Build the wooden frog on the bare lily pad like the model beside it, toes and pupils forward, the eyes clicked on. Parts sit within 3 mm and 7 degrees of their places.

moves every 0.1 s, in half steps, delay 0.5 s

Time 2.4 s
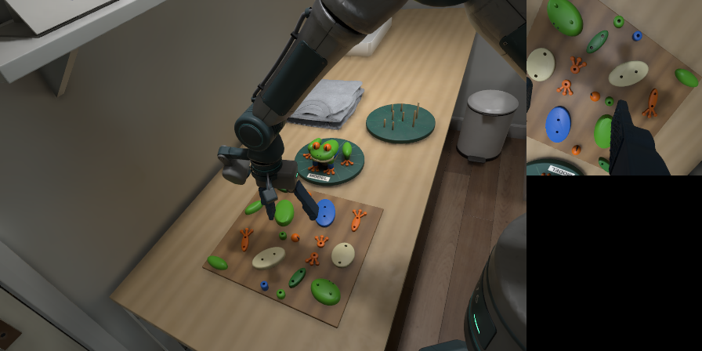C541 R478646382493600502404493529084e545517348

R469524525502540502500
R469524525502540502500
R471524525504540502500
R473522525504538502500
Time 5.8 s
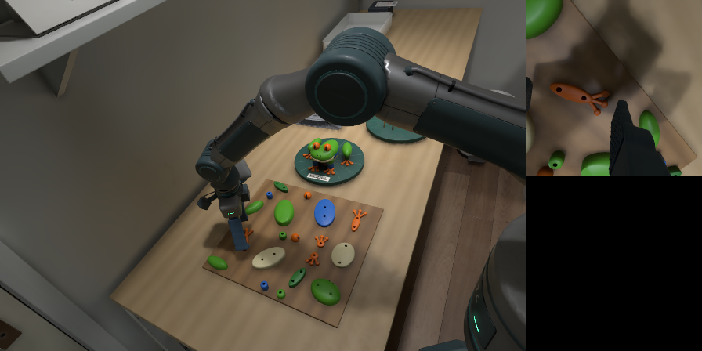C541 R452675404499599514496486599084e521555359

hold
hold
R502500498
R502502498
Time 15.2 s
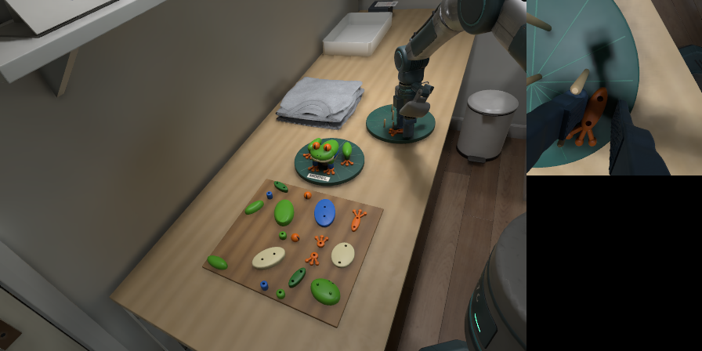C541 R588678479501599488508488401032e596557411

R500450500
R502456498
R502466498
R502480498
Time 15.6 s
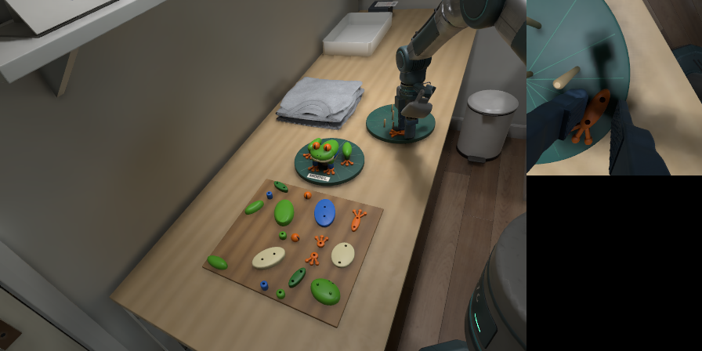C541 R589677476501599488508488401032e596555410

R500488498
hold
hold
hold
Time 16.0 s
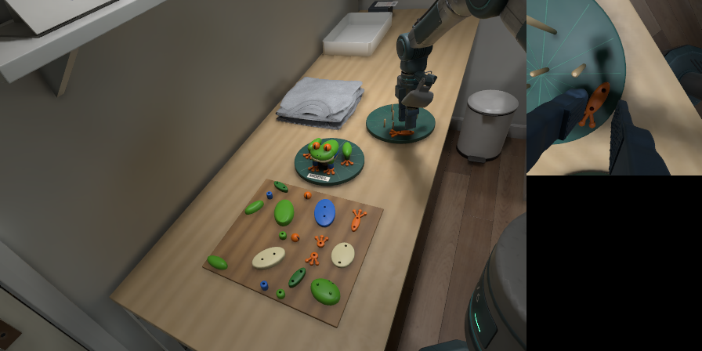C541 R588668477501599488508488401032e596549408

R500496498500508500540
R498494498500514500540
R494494500500524500540
R492492502500530500540
R490492502500534500521
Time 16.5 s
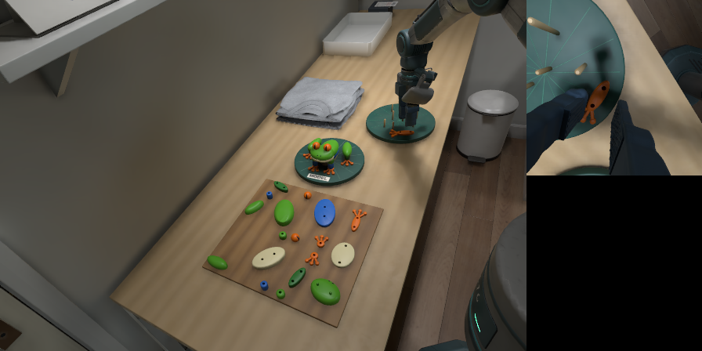C541 R588666477501599488508488401032e596548407

R490490502500536500500
R490490500500538500500
R490490502500538500500
R490490502500538500500
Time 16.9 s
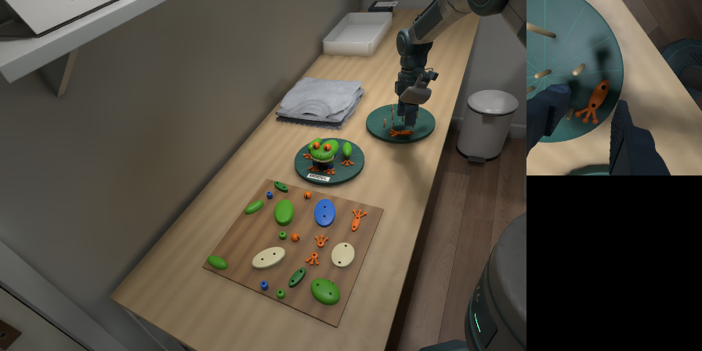C541 R588666477500599487498487401064e596548407

R490490502500538500500
R490490502500538502500
R490490502500536502500
R490490502500536500500
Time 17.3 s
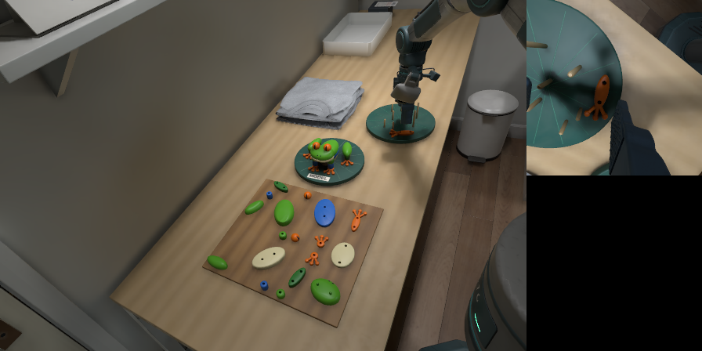C541 R585665478497599488473487405085e596548408

R490490504500538500500
R490490504502538500500
R492492502502538500500
R490492502500536500500
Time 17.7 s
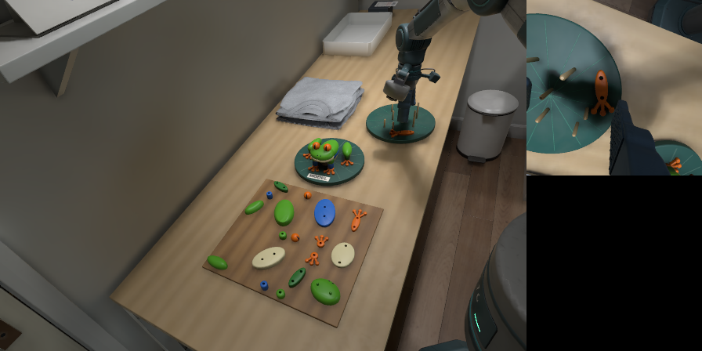C541 R583663479493599489448487416085e596548407

R490492502500536502500
R490490504500538502500
R490490502500538500500
R490490502500536500500
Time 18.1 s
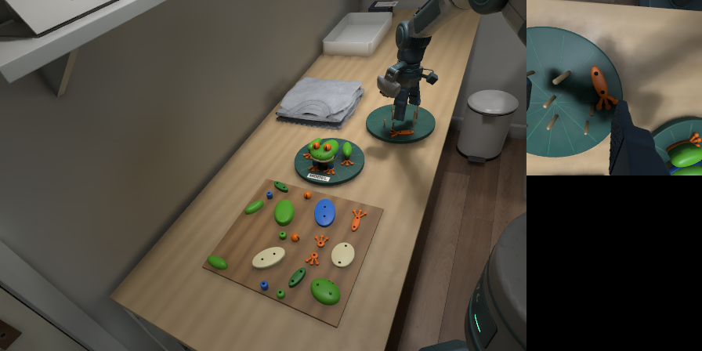C541 R581662481490599491427487433085e596547407

R490490502500536500500
R492490504500538500500
R490490504502538500500
R490490504502536500500
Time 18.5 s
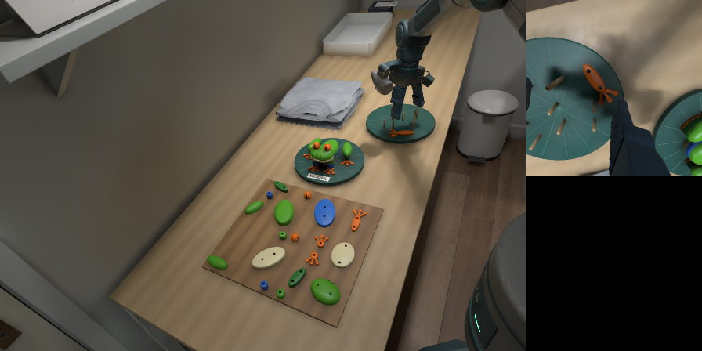C541 R579661482488599494411486456085e596546406

R490490502500536502500
R494498500500536502500
R498502500500534500500
R500504498500526500500
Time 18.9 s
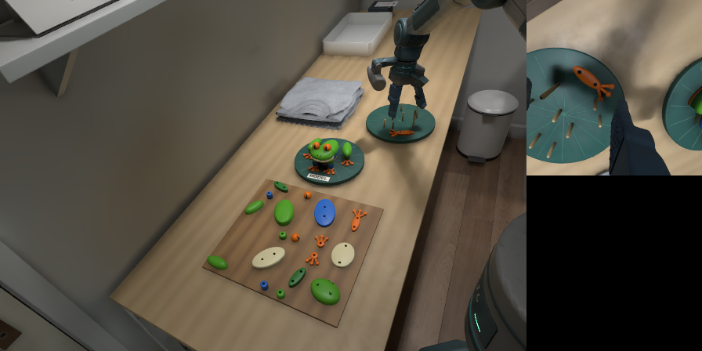C541 R576659483487599497403486481085e595545406

R500502498502516500500
R502500498502508500500
hold
hold
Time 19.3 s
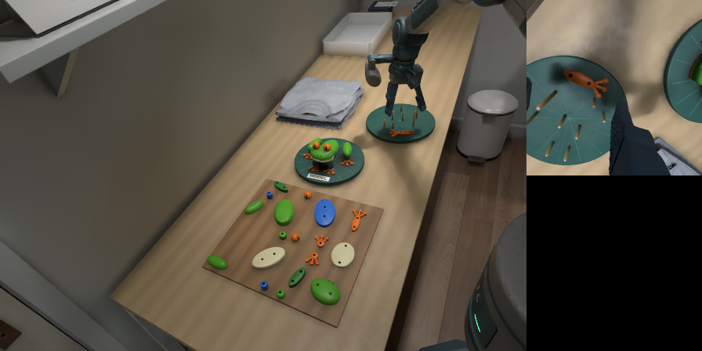C541 R574658484486599501401486508085e595543405

hold
R500510496
R502524496
R502538496
